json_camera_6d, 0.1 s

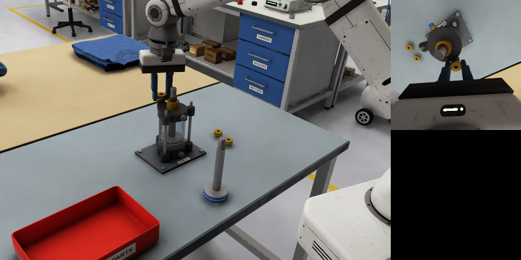R -91 -93 1045, -7 87 50, -96 8 -27, 25. Camera 611, 7 -86 -50
{"arm": {"position": [-0.091, -0.093, 1.045], "rotation": [0.276, 0.494, -0.825, -0.959, 0.082, -0.271], "gripper": 0.025}}

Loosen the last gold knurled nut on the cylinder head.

{"arm": {"position": [-0.091, -0.093, 1.046], "rotation": [0.712, 0.388, -0.585, -0.699, 0.315, -0.642], "gripper": 0.040}}
